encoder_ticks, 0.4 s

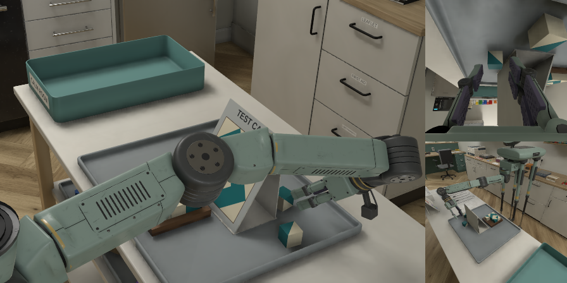R joints -16 101 117 38 100 106 61, 885 162 81, -18 68 -71, -97 -26 0, 43. Torso joints 619. Base. Camera 224 -618 828, 41 74 -53, 89 -46 4
1863,3192,3383,2476,3186,3253,2742,43,619,0,0,2048

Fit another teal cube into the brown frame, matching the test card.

1861,3185,3387,2480,3191,3245,2740,43,619,0,0,2048
